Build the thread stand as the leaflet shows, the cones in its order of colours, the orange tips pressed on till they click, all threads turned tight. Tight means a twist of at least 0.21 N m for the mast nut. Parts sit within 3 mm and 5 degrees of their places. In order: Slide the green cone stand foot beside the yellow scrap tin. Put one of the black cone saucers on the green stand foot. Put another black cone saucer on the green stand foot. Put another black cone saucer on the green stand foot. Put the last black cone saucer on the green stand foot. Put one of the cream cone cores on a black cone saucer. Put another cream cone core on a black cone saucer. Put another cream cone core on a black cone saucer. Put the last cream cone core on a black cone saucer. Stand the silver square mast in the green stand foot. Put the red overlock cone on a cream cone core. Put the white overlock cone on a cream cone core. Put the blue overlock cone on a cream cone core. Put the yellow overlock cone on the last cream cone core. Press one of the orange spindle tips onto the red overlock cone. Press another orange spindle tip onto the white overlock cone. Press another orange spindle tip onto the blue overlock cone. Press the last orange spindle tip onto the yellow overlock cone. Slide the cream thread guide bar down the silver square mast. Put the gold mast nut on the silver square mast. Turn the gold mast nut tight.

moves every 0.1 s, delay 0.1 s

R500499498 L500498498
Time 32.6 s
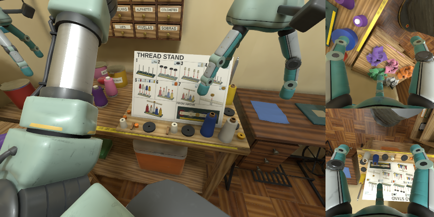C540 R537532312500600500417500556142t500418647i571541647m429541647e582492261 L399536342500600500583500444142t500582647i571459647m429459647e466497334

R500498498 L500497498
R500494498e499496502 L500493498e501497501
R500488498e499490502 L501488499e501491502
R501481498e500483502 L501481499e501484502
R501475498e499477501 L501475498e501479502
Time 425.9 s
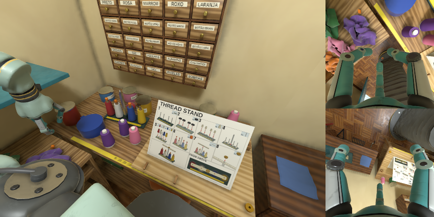C540 R615534247500600500417500556142t500418647i571541647m429541647e624505185 L393596341488599512557497582040t500528647i524486646m476486646e371528270

R500527499e500529501 L500527499e500529500
R500528498e500529501 L500528498e500529501
R499527498e500528501 L500527498e500528501
R500527498e500528500 L500527498e500528501
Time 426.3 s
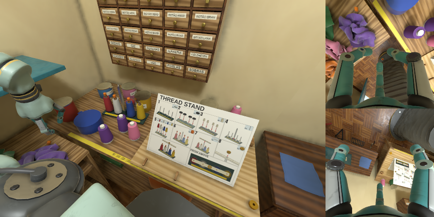C540 R615534247500600500417500556142t500418647i571541647m429541647e624505185 L393597341488599512557497582040t500528647i524486646m476486646e371528270

R500526499e500527501 L500526499e500528501
R500527499e500528501 L500526499e500528501
R500526499e500527501 L500526499e500528501
R500525498e500527500 L500525499e500527501
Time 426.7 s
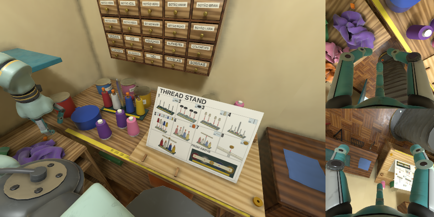C540 R615535247500600500417500556142t500418647i571541647m429541647e624505185 L393597341488599512557497582040t500528647i524486646m476486646e371529270

R500525498e500526500 L500525499e500526501
R500525498e500526500 L500524499e500526501
R500525499e499525500 L500524499e500526500
R500524499e499525501 L500523499e500526500
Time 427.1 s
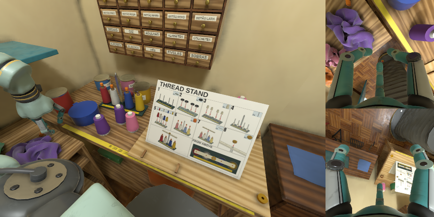C540 R615534247500600500417500556142t500418647i571541647m429541647e624505185 L393597341488599512557497582040t500528647i524486646m476486646e371529270

R500521499e498523501 L500521499e501525500
R499515498e497518501 L499515499e501520499
L499508498
R500503498
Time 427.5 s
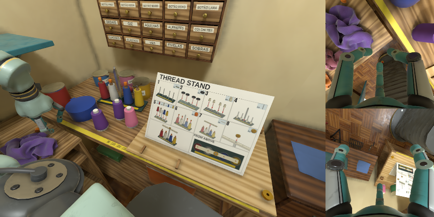C540 R615533247500600500417500556142t500418647i571541647m429541647e623505185 L393595341488599512557497582040t500528647i524486646m476486646e371528270

hold
L500500499
hold
R500500499
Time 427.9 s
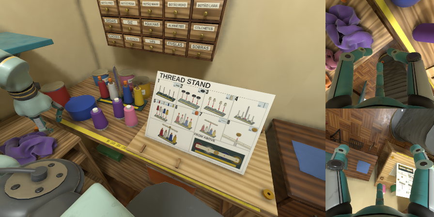C540 R615532247500600500417500556142t500418647i571541647m429541647e623505185 L392595341488599512557497582040t500528647i524486646m476486646e371529270

hold
L498503503500502500500t500498499i498501499m502501499
L494510509499506501500t500492497i490506496m510506496
L489518518498510502500t500497499i497502499m503502499
L484527526497515503500t500492497i490506496m511506495
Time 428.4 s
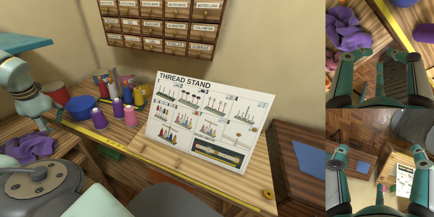C540 R615532247500600500417500556142t500418647i571541647m429541647e623505185 L392596342488599512558498581035t500526646i522487645m479488645e371529271

L480531531497518504500t500504502i504498502m496498502
L475533534496520504500t500498499i496502499m504502499
L469529534496521505500t500505503i506496504m493496504e503514532
L461524533496522505500m495497502
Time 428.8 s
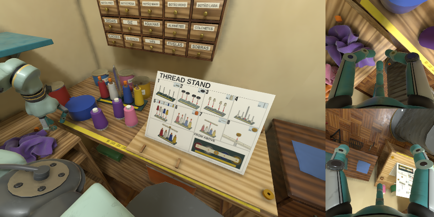C540 R615533247500600500417500556142t500418647i571541647m429541647e623505185 L386605351486599510572503569027t500524645i518490644m483490644e372532280

L455519530497522505500t500503502i505497502
L450513527497522505500
L450509523497521504500
L453506519497519504500
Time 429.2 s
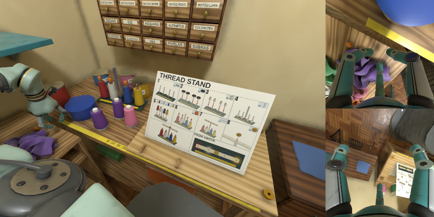C540 R615532247500600500417500556142t500418647i571541647m429541647e623505185 L372613362484598509586510549036t500526647i522487647m478487646e373535289

L460504514497516504500
L468502510498512503500
L478500506499508502500
hold
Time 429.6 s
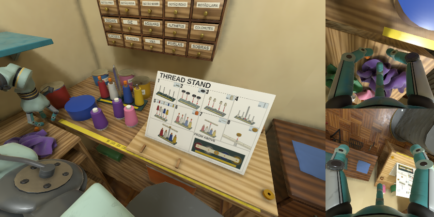C540 R615532247500600500417500556142t500418647i571541647m429541647e623505185 L358615368482598508594515531036t500526647i523487646m478487646e374537295

L495499500500502501500
hold
hold
hold
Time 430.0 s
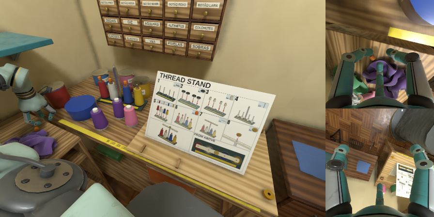C540 R615532247500600500417500556142t500418647i571541647m429541647e623505185 L355615368481598508595516528036t500526647i523487646m478487646e375538296

hold
L501498499
hold
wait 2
Le499504499
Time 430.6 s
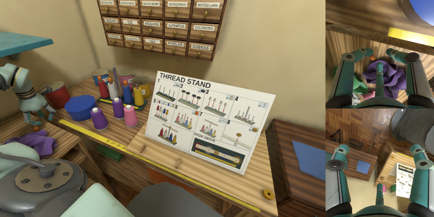C540 R615532247500600500417500556142t500418647i571541647m429541647e623505185 L355615369481598508595516528036t500526647i523487646m478487646e375538296

Le497511498
Le496515497
Le496517496
Le496519496
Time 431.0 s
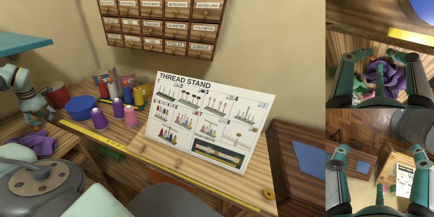C540 R615533247500600500417500556142t500418647i571541647m429541647e623505185 L355615369481598508595516528036t500526647i523487646m478487646e374540296

Le497518498
L500498499e497521498
Le498519499
Le498519499
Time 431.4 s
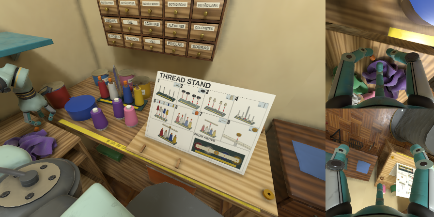C540 R615532247500600500417500556142t500418647i571541647m429541647e623505185 L355615369481598508595516528036t500526647i523487646m478487646e373546294

Le498519499
Le499518500
hold
hold
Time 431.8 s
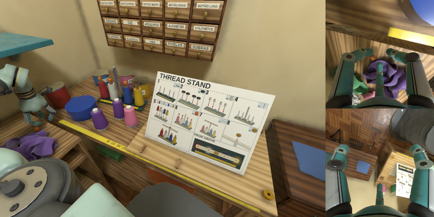C540 R615533247500600500417500556142t500418647i571541647m429541647e623505185 L355615369481598509595516528036t500526647i523487646m478487646e372553293

hold
hold
R500499498
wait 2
L496499498499504499500t500498500i499501500m501500500
L492501497498509497500t500491497i490506496m510506496
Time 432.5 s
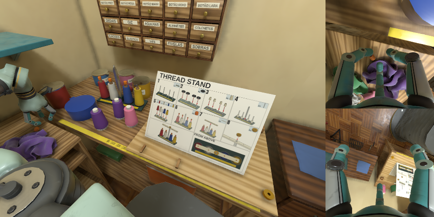C540 R615533247500600500417500556142t500418647i571541647m429541647e623505185 L355615369481598508595516528036t500526647i523487646m478487646e372554293

L487502496497515495500t500496500i498502500m502501500
L484503494495519494500t500493497i492505497m508505497
L482504492495521493500t500486494i483510491m517510491
L482504491494522493500t500498499i498501499m502501499
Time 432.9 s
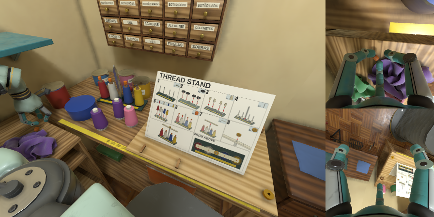C540 R615533247500600500417500556142t500418647i571541647m429541647e623505185 L351616367488599507599511511022t500519645i516491645m484491645e372554294

L483504489495521493500t500506503i506496504m494497504
L485503489495520494500i511493506
L488502489496516495500m493496504e503502508
L492501491497513496500
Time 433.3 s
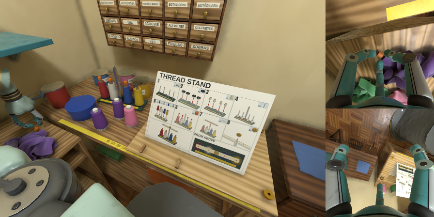C540 R615533247500600500417500556142t500418647i571541647m429541647e623505185 L346618364497600502599504487025t500521646i517490646m483490646e374553297

L495500494
hold
hold
hold
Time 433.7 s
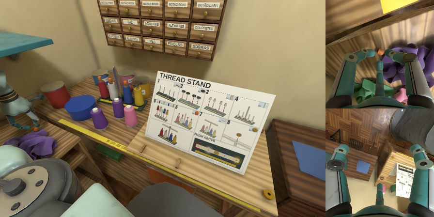C540 R615532247500600500417500556142t500418647i571541647m429541647e623505185 L344619363500600500598500479028t500522647i519489646m481489647e374553299

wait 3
L500499498
L500501498
L500504498
L500505498
L500506498
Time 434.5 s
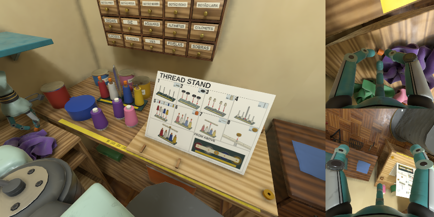C540 R615532247500600500417500556142t500418647i571541647m429541647e623505185 L344620362500600500598501479028t500522647i519489646m481489647e374553299

L500506499
L500506499
L500506499
L501506499
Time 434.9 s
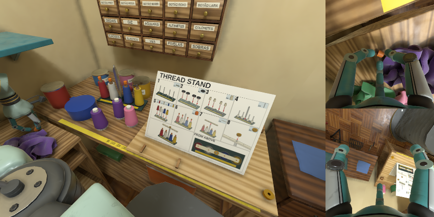C540 R615532247500600500417500556142t500418647i571541647m429541647e623505185 L344622362500600500598501479028t500522647i519489646m481489647e374554299

L500506498
L500506498
L500506499
L501505499
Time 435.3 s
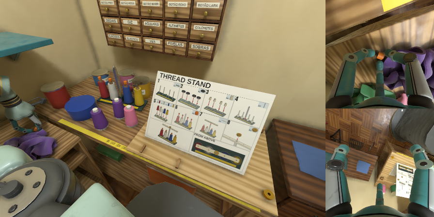C540 R615532247500600500417500556142t500418647i571541647m429541647e623505185 L344625362500600500598501479028t500522647i519489646m481489647e374555299

hold
hold
L500498499
Lm499500500
hold
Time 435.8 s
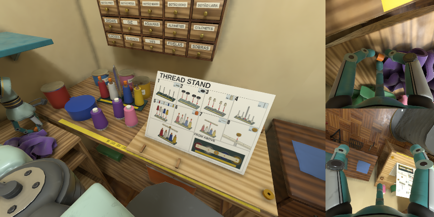C540 R615532247500600500417500556142t500418647i571541647m429541647e623505185 L344626363500600501598501479028t500522647i519489646m482489647e374555300

hold
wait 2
Lt500495500i496502500m505503500
hold
Lt500495500
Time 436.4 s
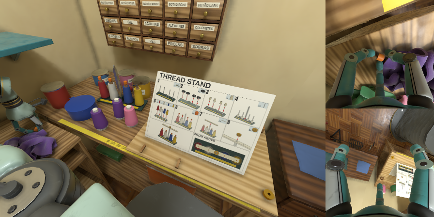C540 R615532247500600500417500556142t500418647i571541647m429541647e623505185 L344626363500600501598501479024t500520647i517490646m482490647e374555300

Lt500495500i496502500m505503500
Lt500500499i496502500m501500499
Lt500500499i496502500
Li496503500
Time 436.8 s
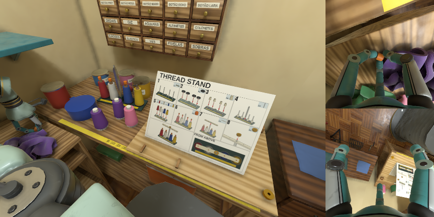C540 R615532247500600500417500556142t500418647i571541647m429541647e623505185 L344626362500600500598501479018t500518647i513492646m485491647e374555300

Li496503500m500501500
Li496503500
Li499501499m501501499
Lt500495498i495503497m506504497
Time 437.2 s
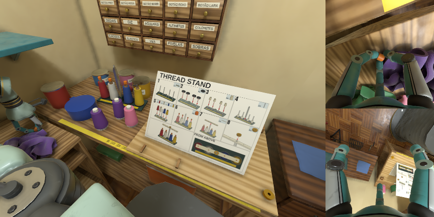C540 R615532247500600500417500556142t500418647i571541647m429541647e623505185 L344626363500600501598501479016t500518647i510494647m484491647e375555300

Lt500493497i493504495m510505495
Lm509505496
Lm508505496
Li494503497
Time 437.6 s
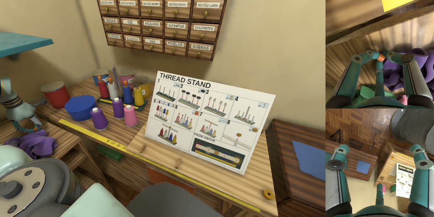C540 R615532247500600500417500556142t500418647i571541647m429541647e623505185 L344626362500600500598501479014t500517646i509495646m486491646e375555300

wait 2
L502488500
L505477503500499500500
L517472509500498500500
L531473513500496500500
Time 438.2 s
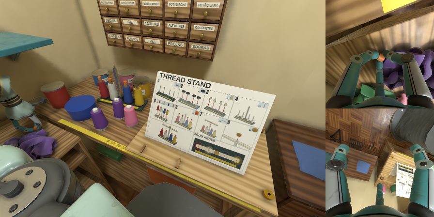C540 R615532247500600500417500556142t500418647i571541647m429541647e623505185 L345623363500600501598501479014t500517646i509495646m486491646e375554299

L546478509500496500500
L555482500500496500500e494496486
L559485488500496500500e491499478
L560487479500495499500i494502497m506506496
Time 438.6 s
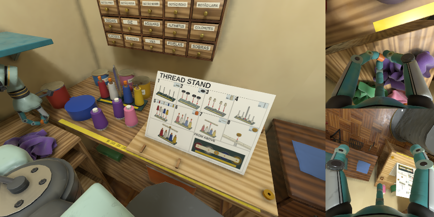C540 R615532247500600500417500556142t500418647i571541647m429541647e623505185 L357616366499600500598501483014t500517646i509495646m486491646e374551298

L559487474500495499500t500493498i493503497m507507496
L557488472500496499500t500493497i493503496m508507495
L552488473499496499500e495500482
L546488476499497499500e497500488
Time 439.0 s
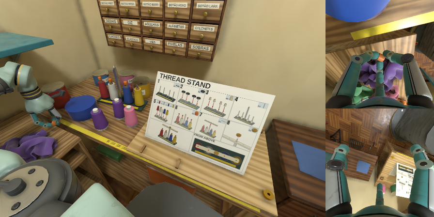C540 R615533247500600500417500556142t500418647i571541647m429541647e623505185 L376613360499600501599501488013t500517646i509495646m485492646e371551289

L536490481499497499500e498503493
L527492485
L516494490
hold
